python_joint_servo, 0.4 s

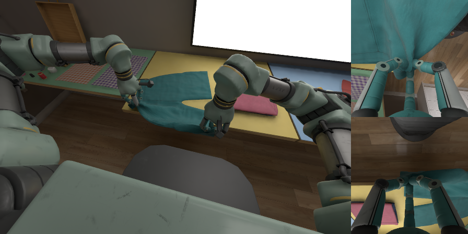R joints 79 21 -72 126 -142 138 169, 362 -58 133, 0 0 -100, 48 88 -1, 2, tips 0 -11 144, 7 4 143, -8 4 142. L joints 107 58 -111 118 -114 96 -110, 429 295 115, 0 0 -100, -75 -66 0, 5, tips 0 12 143, 10 -4 143, -9 -3 142. Torso joints 318. Base. Camera 96 19 543, 56 14 -81, 24 -97 0
right.servo_j([1.383, 0.375, -1.248, 2.191, -2.480, 2.404, 2.949])
right.gripper.move(0.002)
right.move_thumb(0.000, -0.011, 0.144)
right.move_index(0.007, 0.004, 0.143)
right.move_middle(-0.008, 0.004, 0.142)
left.servo_j([1.867, 1.010, -1.930, 2.052, -1.992, 1.680, -1.916])
left.gripper.move(0.005)
left.move_thumb(0.000, 0.012, 0.143)
left.move_index(0.010, -0.004, 0.143)
left.move_middle(-0.009, -0.003, 0.142)
torso.move(0.318)
base.move(0.000, 0.000, 0.000)

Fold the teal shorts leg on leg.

right.servo_j([1.502, 0.372, -1.242, 2.006, -2.401, 2.380, 2.758])
right.gripper.move(0.017)
right.move_thumb(0.000, 0.010, 0.130)
right.move_index(-0.017, -0.010, 0.123)
right.move_middle(0.017, -0.010, 0.122)
left.servo_j([1.881, 0.974, -1.928, 1.960, -1.969, 1.704, -1.964])
left.gripper.move(0.013)
left.move_thumb(0.000, -0.007, 0.131)
left.move_index(-0.015, 0.009, 0.123)
left.move_middle(0.016, 0.009, 0.123)
